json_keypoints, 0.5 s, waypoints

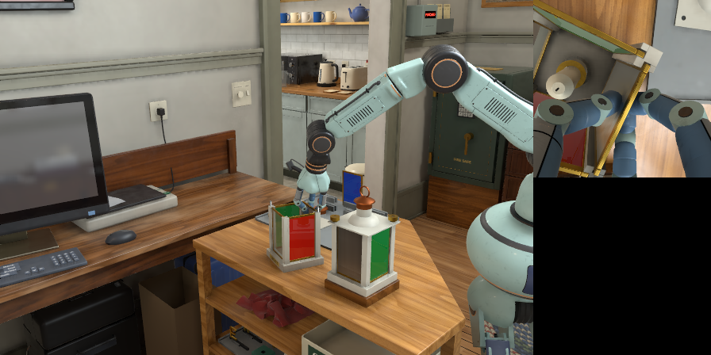R -154 -622 148, -31 -12 -94, -37 93 1, 0, tips 0 -8 145, 6 5 144, -3 5 145. Base. Camera 1260 -651 693, -95 -6 -30, -6 100 -3
{"arm": {"points": [-117.2, -608.3, 261.4, -150.5, -631.5, 148.0, -157.8, -612.9, 148.1], "thumb": [0.0, -8.0, 145.4], "index": [6.0, 4.9, 144.2], "middle": [-3.0, 5.2, 145.3]}, "base": [0.0, 0.0, 0.000]}

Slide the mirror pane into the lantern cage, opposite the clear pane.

{"arm": {"points": [-116.1, -607.8, 259.2, -147.2, -636.1, 145.7, -158.7, -607.0, 145.9], "thumb": [0.0, -16.5, 146.2], "index": [12.7, 8.3, 145.6], "middle": [-11.5, 9.3, 146.2]}, "base": [0.0, 0.2, 0.000]}
